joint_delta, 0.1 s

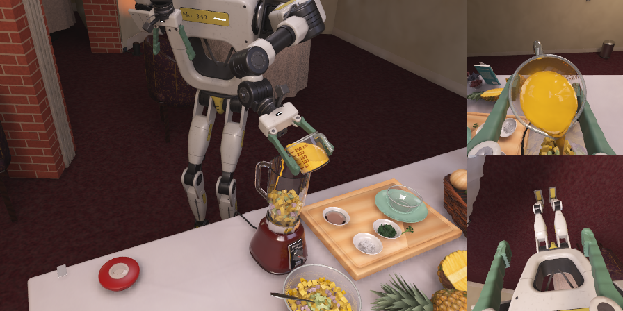R joints 160 -4 -124 89 -47 72 -170, 407 9 441, -30 0 -95, 0 -100 0, 124. L joints 125 28 -127 63 -71 -44 -18, 795 577 389, 55 77 -32, 73 -63 -26, 88. Torso joints 550. Camera 1600 645 922, -78 -26 -56, -34 94 3

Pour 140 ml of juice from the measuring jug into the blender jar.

R502501501501500500500500 L490497497502498460507480
